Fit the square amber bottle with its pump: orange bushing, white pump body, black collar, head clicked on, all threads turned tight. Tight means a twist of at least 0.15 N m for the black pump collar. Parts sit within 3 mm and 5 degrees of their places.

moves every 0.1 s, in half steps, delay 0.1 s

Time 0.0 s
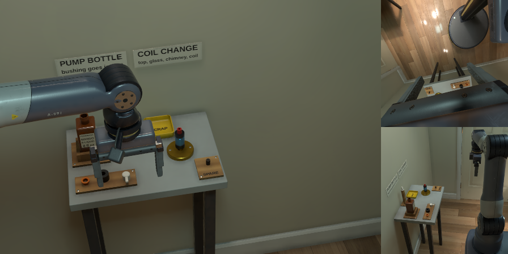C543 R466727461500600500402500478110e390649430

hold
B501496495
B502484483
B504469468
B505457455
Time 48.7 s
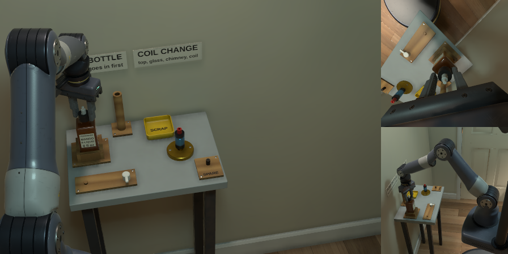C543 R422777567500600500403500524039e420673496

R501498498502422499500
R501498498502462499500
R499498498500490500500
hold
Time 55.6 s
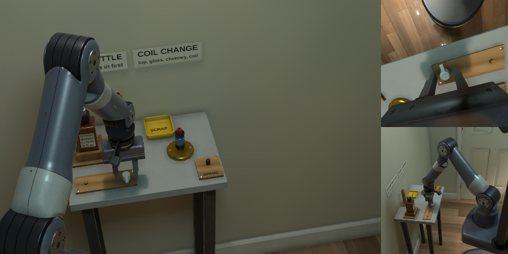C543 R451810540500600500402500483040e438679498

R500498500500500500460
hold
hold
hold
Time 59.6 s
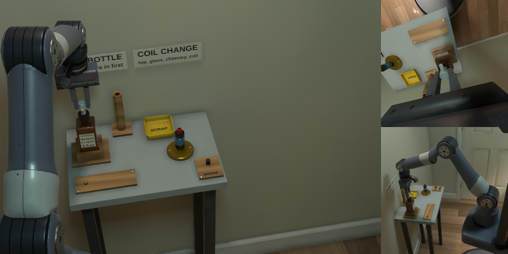C543 R422767568500600501401500484021e420670493

R501534498
R501536498
R501532498
hold
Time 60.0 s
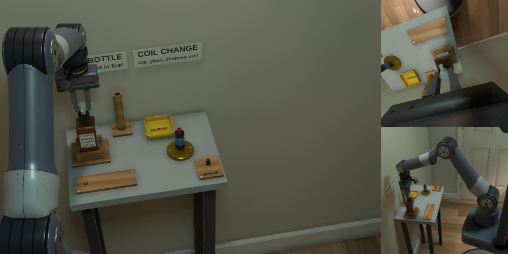C543 R422769568500600501401500484021e420670493

hold
R501520498
R501514498
R501508498
R501500498
R501494498
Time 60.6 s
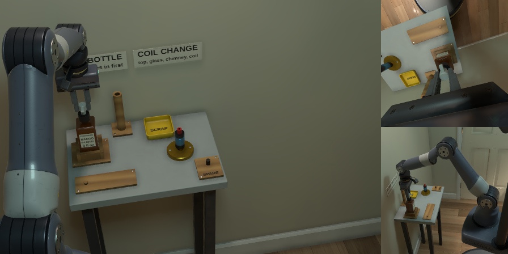C543 R422770568500600501401500484021e420670493

R501488498
hold
hold
hold
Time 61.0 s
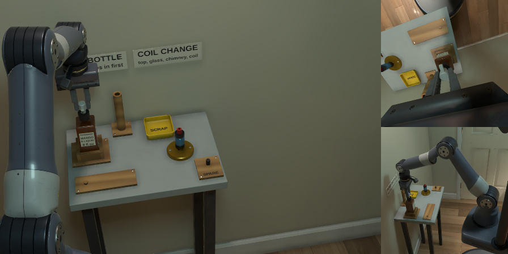C543 R422768568500600500401500484021e420670493

R501500498
R501504498
R501504498
R501500498500500500515
hold
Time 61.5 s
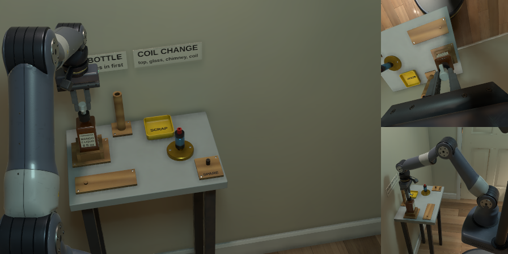C543 R422769568500600500401500484021e420670493

hold
hold
R499498498
R499488498
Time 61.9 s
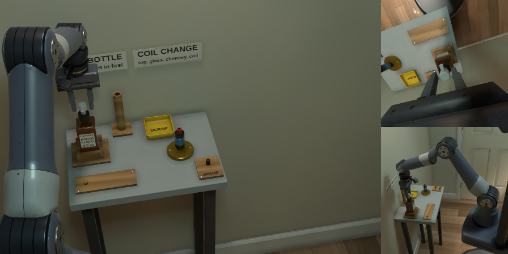C543 R422769568500600500401500484036e420670493

R501470496500500500534
R502446493
R502428487
R508436462
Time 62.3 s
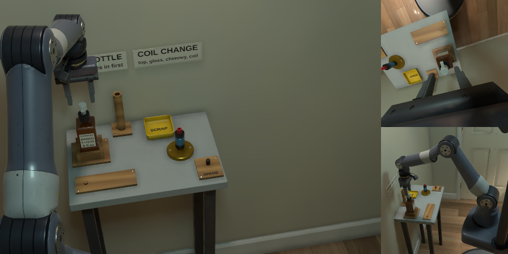C543 R422761567500600500401500484054e420668490

R511454438
R510474443
R506486463
R503494482
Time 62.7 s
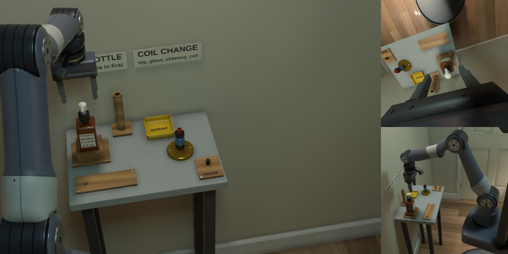C543 R424752557500600501401500484070e420660479

hold
R501500498
hold
hold
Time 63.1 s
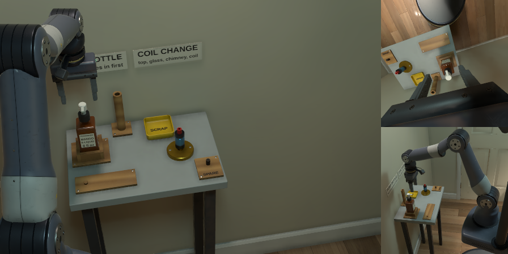C543 R424752555500600500401500484070e420659478

hold
hold
hold
hold
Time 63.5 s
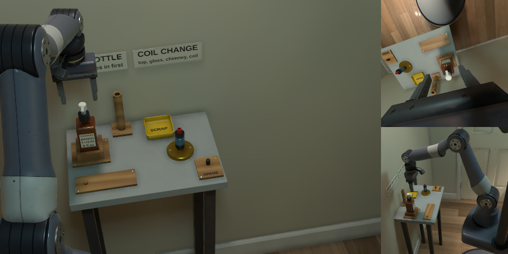C543 R424752555500600500401500484070e420659478

done
